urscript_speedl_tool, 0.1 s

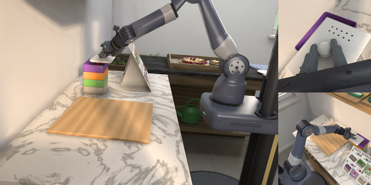R -169 252 1295, -57 57 59, 72 0 70, 26. Base. Camera 466, 2 33 95, 100 -7 0

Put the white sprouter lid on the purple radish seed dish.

speedl(in_tool([0.018, -0.002, 0.033, 0.00, 0.00, 0.00]), a=5)
rq_move(255)
set_base([0.000, 0.000, 0.00])
